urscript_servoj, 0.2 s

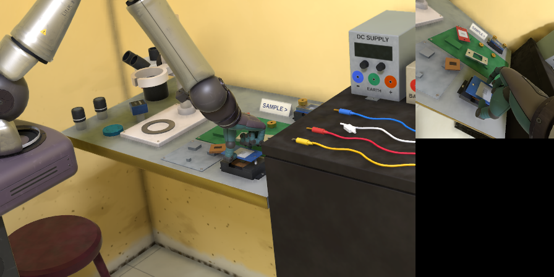R joints 29 48 -12 108 103 33 -128, 495 -223 37, 2 8 -100, 100 -1 2, 28, tips 17 18 107, 16 78 107, 6 44 64, -10 41 58, -22 41 52. Torso joints 668. Camera -593 -1151 742, 66 63 -41, 64 -76 -13
servoj([0.4985, 0.8392, -0.2162, 1.8836, 1.8025, 0.5839, -2.2404])
rq_move(182)
set_thumb([0.017, 0.018, 0.107])
set_index([0.016, 0.078, 0.107])
set_middle([0.006, 0.044, 0.064])
set_ring([-0.010, 0.041, 0.058])
set_little([-0.022, 0.041, 0.052])
set_torso([0.668])

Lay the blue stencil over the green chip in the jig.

servoj([0.5045, 0.8428, -0.2151, 1.8826, 1.8025, 0.5927, -2.2423])
rq_move(222)
set_thumb([0.017, 0.022, 0.106])
set_index([0.016, 0.072, 0.106])
set_middle([0.006, 0.045, 0.064])
set_ring([-0.011, 0.042, 0.058])
